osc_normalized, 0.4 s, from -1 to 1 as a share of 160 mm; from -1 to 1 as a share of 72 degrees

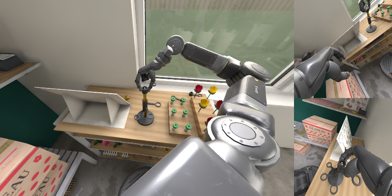R 359 -247 272, -26 31 -91, 76 66 0, 22, tips 15 28 124, 24 63 126, 6 65 125, -10 43 56, -22 41 51. L 312 300 402, 0 0 -100, -71 71 0, 46, tips 15 -16 124, 24 -77 126, 6 -77 125, -10 -40 66, -22 -39 60. Base. Head -35 47. Camera 56 -46 589, 56 -40 -73, -58 -82 0

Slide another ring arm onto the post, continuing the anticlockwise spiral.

[-0.002, -0.001, -0.310, 0.000, 0.000, 0.000, 0.86, 0.000, 0.000, 0.000, 0.000, 0.000, 0.000, 0.000, 0.000, 0.000, 0.000, 0.000, 0.000, 0.000, 0.000, 0.000, 0.000, 0.000, 0.000, 0.000, 0.000, 0.000, 0.04, 0.000, 0.000, 0.000, 0.000, 0.000, 0.000, 0.000, 0.000, 0.000, 0.000, 0.000, 0.000, 0.000, 0.000, 0.000, 0.000, 0.000, 0.000, 0.000, 0.000]
